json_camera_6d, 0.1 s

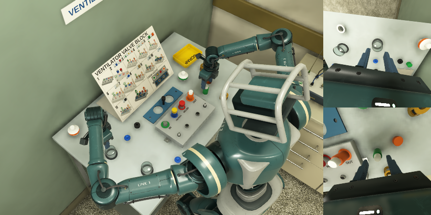R 234 -125 1578, 0 57 82, 63 -64 44, 52. L -247 149 1301, 0 58 81, -69 -59 42, 39. Base. Camera 1299, -1 -58 -82
{"right": {"position": [0.234, -0.125, 1.578], "rotation": [-0.773, -0.518, 0.365, 0.634, -0.635, 0.442], "gripper": 0.052}, "left": {"position": [-0.247, 0.149, 1.301], "rotation": [-0.726, 0.561, -0.398, -0.688, -0.589, 0.424], "gripper": 0.039}, "base": [0.000, 0.000, 0.000]}

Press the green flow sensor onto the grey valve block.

{"right": {"position": [0.234, -0.111, 1.598], "rotation": [-0.776, -0.516, 0.363, 0.631, -0.637, 0.443], "gripper": 0.052}, "left": {"position": [-0.247, 0.149, 1.301], "rotation": [-0.726, 0.561, -0.398, -0.688, -0.589, 0.424], "gripper": 0.039}, "base": [0.000, 0.000, 0.000]}
